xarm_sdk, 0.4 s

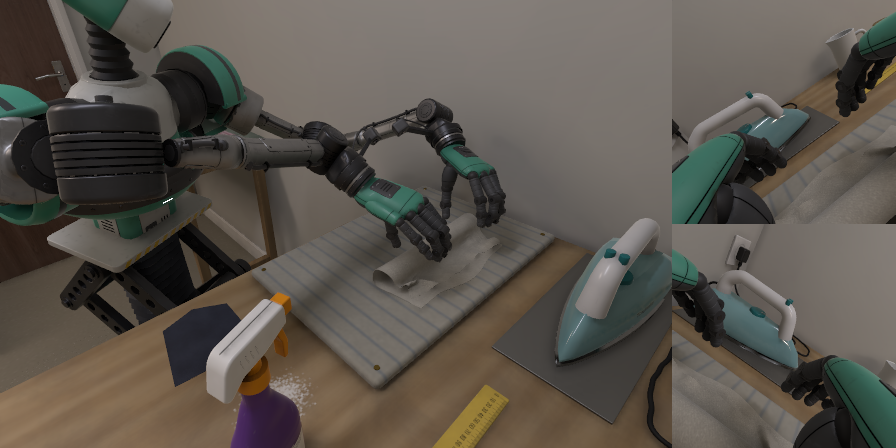R 591 47 92, 34 8 -94, 91 -29 30, 80, tips 15 -1 124, 21 94 126, 4 94 126, -13 94 122, -28 93 107. L 649 168 89, 12 -33 -94, -75 59 -31, 80, tips 15 1 124, 21 -94 126, 4 -94 125, -13 -95 122, -28 -96 107. Base. Camera 686 -498 467, -35 78 -52, 92 39 -5
right.set_servo_cartesian([590.6, 47.1, 92.5, 162.0, -10.1, 75.6])
right.set_gripper_position(709)
right.move_thumb(14.9, -1.1, 124.2)
right.move_index(20.7, 93.8, 125.6)
right.move_middle(3.7, 94.2, 125.5)
right.move_ring(-12.9, 94.4, 121.9)
right.move_little(-27.7, 93.0, 107.5)
left.set_servo_cartesian([648.5, 167.8, 89.1, -161.9, -10.2, -131.3])
left.set_gripper_position(710)
left.move_thumb(14.5, 1.1, 124.5)
left.move_index(20.8, -93.9, 125.5)
left.move_middle(3.9, -94.2, 125.4)
left.move_ring(-12.9, -94.8, 121.8)
left.move_little(-28.0, -95.7, 106.7)
base.move(0.0, 0.0, 0.0)

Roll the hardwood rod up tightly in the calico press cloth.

right.set_servo_cartesian([590.9, 46.7, 92.6, 162.1, -10.1, 75.7])
right.set_gripper_position(706)
right.move_thumb(15.0, -1.0, 124.2)
right.move_index(20.6, 94.0, 125.6)
right.move_middle(3.7, 93.9, 125.4)
right.move_ring(-12.9, 94.6, 121.9)
right.move_little(-27.7, 93.2, 107.4)
left.set_servo_cartesian([648.9, 167.7, 89.2, -161.9, -10.2, -131.3])
left.set_gripper_position(677)
left.move_thumb(37.5, -12.9, 125.5)
left.move_index(21.8, -103.9, 123.5)
left.move_middle(3.9, -100.2, 125.4)
left.move_ring(-12.9, -96.8, 121.8)
left.move_little(-28.0, -96.0, 107.2)
